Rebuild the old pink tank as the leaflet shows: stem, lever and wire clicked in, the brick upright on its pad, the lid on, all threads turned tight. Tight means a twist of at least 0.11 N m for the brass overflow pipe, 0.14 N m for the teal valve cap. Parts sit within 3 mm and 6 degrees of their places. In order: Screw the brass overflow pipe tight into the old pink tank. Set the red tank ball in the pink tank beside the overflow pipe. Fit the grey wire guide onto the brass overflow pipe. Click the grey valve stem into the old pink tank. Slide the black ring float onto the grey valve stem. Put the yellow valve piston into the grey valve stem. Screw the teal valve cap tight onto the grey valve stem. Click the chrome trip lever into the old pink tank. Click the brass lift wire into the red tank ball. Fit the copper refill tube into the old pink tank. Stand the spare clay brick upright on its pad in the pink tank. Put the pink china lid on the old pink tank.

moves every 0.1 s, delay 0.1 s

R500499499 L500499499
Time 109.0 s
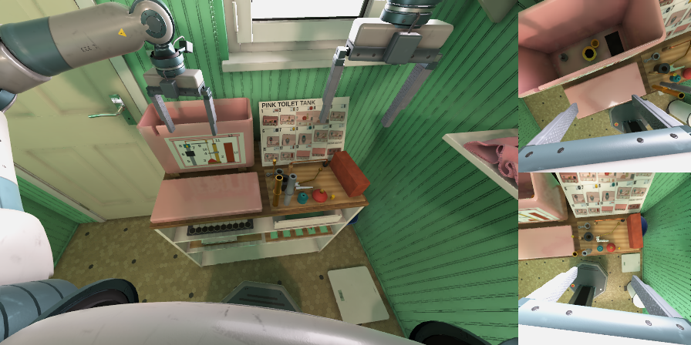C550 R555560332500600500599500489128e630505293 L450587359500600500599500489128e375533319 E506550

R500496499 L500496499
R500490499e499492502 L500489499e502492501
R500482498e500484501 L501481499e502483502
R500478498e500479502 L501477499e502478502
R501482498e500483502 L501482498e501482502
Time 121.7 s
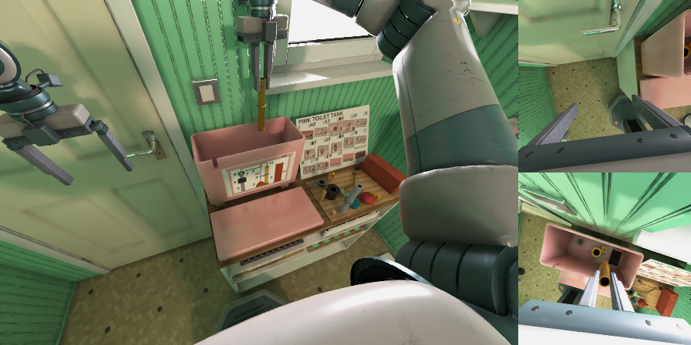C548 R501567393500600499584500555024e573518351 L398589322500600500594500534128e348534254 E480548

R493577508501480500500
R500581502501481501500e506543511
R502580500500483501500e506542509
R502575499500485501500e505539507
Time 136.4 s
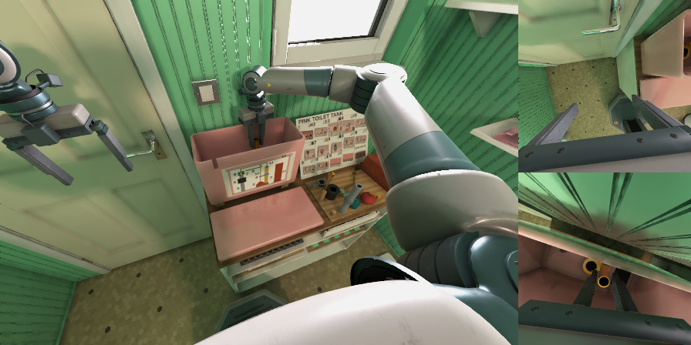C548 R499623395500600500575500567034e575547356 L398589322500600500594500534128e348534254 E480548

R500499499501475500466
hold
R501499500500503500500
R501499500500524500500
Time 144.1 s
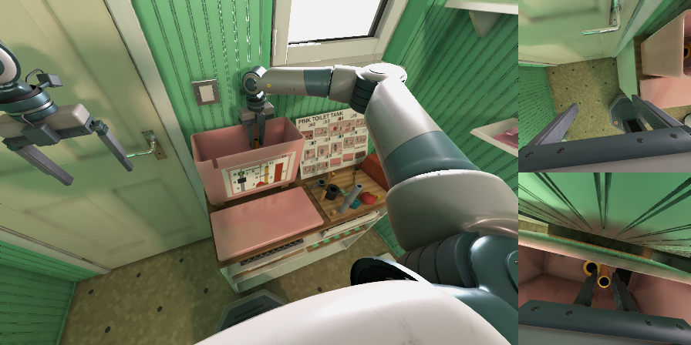C548 R499624395500600500581500559034e575548356 L398589322500600500594500534128e348534254 E480548

R501499499500475500466
hold
R501499500501503500500
R501499500501524500500e495496501
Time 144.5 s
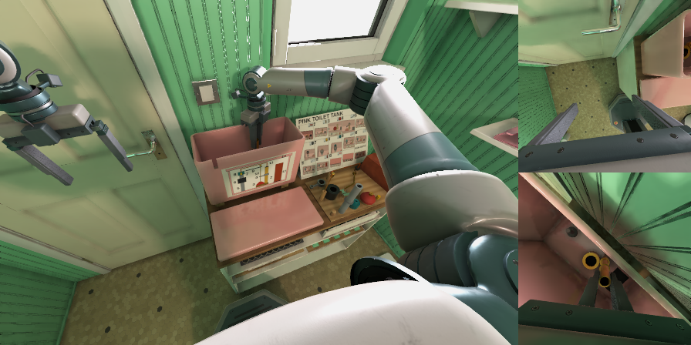C548 R499624395499600500558500581024e575549357 L398589322500600500594500534128e348534254 E480548

R501499500501546500500
R501499500500561500500
R501499500500567500500
R502499500500569500500
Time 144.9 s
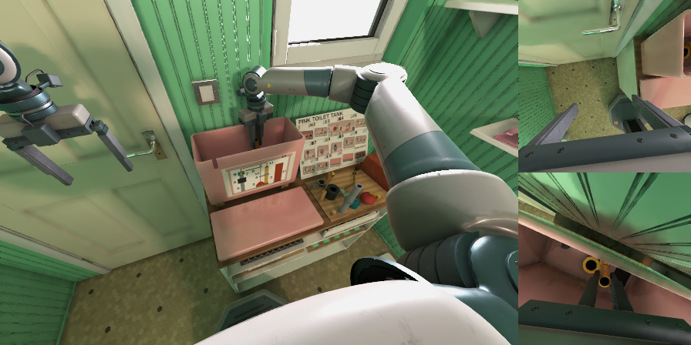C548 R499624395500600500591500541024e575547357 L398589322500600500594500534128e348534254 E480548

R502499500500569500500e495498501
R502499500500569500500
R502499500500569500500
R502499500500569500500
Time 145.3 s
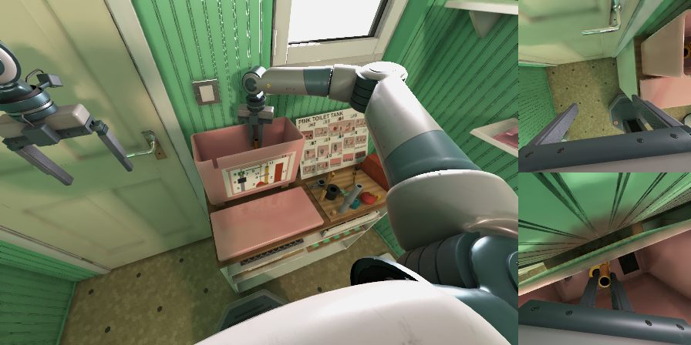C548 R499624395500600500593500462024e575546357 L398589322500600500594500534128e348534254 E480548

R502499500500569500500e496495500
R503499500500569500500
R503499500500569500500
R503499499500570500500
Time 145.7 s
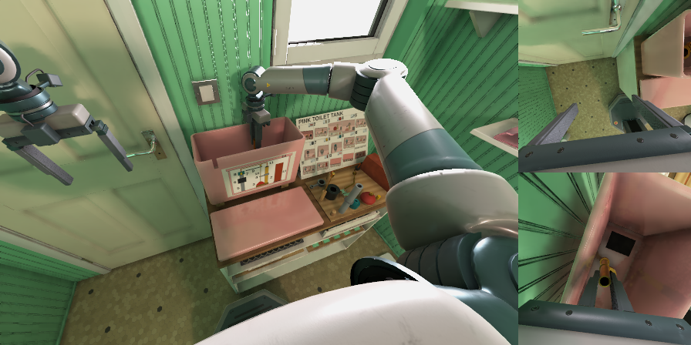C548 R499624395500600500536500407024e574545357 L398588322500600500594500534128e348534254 E480548

R503499499500566500500
R503499499500547500500
hold
hold
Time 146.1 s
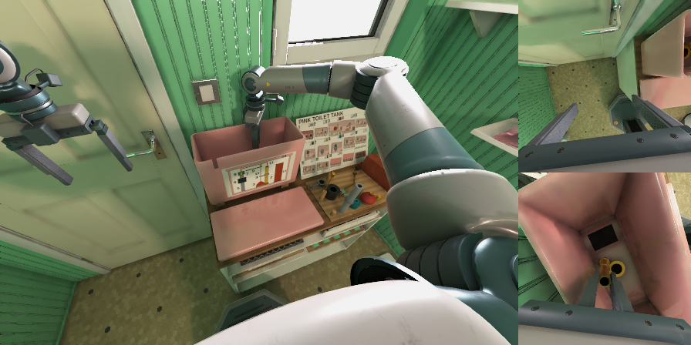C548 R499624395500600500469500405024e574544356 L398588322500600500594500534128e348534254 E480548

hold
R503499499500501500500
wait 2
R503499499500501500500
R503499499500502500510
